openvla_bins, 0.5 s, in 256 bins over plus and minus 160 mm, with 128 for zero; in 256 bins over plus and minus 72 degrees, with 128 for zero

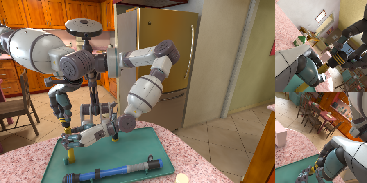R -304 99 601, -2 94 35, -81 -22 55, 32, tips 21 29 153, 29 81 155, 5 81 154. L -299 185 634, -95 8 32, 27 -37 89, 17, tips 22 -38 152, 29 -74 154, 6 -77 154. Camera 585, 2 -93 -38

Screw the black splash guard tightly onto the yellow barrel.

131 130 126 131 126 133 36 128 128 128 128 128 128 128 128 128 128 128 128 128 128 128 4 128 128 128 128 128 128 128 128 128
